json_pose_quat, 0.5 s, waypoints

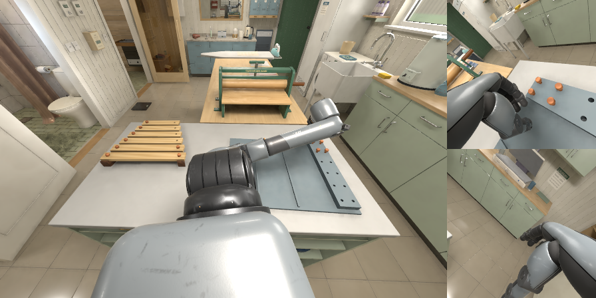R 585 -68 337, 0 0 -100, 100 0 0, 96, tips 17 -13 122, 29 106 123, 6 107 125, -18 107 121. L 550 575 113, 0 -2 -100, -63 -78 1, 22, tips 17 -28 124, 25 -67 125, 6 -66 125, -13 -41 67. Base. Head 83 45. Camera 60 81 586, 9 70 -70, 99 -12 0
{"right": {"position": [0.585, -0.068, 0.337], "rotation": [0.000, 0.707, 0.707, 0.000], "gripper": 0.096, "thumb": [0.017, -0.013, 0.122], "index": [0.029, 0.106, 0.123], "middle": [0.006, 0.107, 0.125], "ring": [-0.018, 0.107, 0.121]}, "left": {"position": [0.550, 0.575, 0.113], "rotation": [0.009, 0.943, -0.334, 0.004], "gripper": 0.022, "thumb": [0.017, -0.028, 0.124], "index": [0.025, -0.067, 0.125], "middle": [0.006, -0.066, 0.125], "ring": [-0.013, -0.041, 0.067]}, "base": [0.000, 0.000, 0.000], "head": [1.451, 0.781]}

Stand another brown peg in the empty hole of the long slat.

{"right": {"index": [0.029, 0.106, 0.124]}, "left": {"position": [0.600, 0.561, 0.100], "rotation": [0.008, 0.935, -0.353, 0.011]}}
